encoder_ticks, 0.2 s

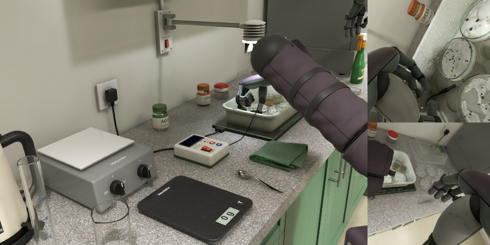R joints -41 14 1 97 -45 59 55, 565 -10 319, 0 0 -100, 100 0 0, 114, tips 15 -24 137, 21 109 141, 4 109 141, -13 110 136, -28 111 118. L joints 19 54 42 87 -102 82 82, 731 262 49, -15 32 -93, -83 -55 -5, 5, tips 16 -26 121, 16 -58 123, 6 -35 80, -9 -32 70, -22 -32 62. Torso joints 514. Camera -390 622 499, 92 -12 -37, -14 -99 -4
1583,2209,2054,3148,1535,2717,2677,114,15,-24,137,21,109,141,4,109,141,-13,110,136,-28,111,118,2261,2658,2524,3033,883,2977,2985,5,16,-26,121,16,-58,123,6,-35,80,-9,-32,70,-22,-32,62,514

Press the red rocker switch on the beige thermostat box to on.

1583,2209,2055,3145,1536,2718,2676,114,15,-24,137,21,109,141,4,109,141,-13,110,136,-28,111,118,2301,2563,2580,3161,938,2998,3023,6,16,-26,121,16,-58,122,6,-35,80,-9,-32,70,-22,-32,62,513
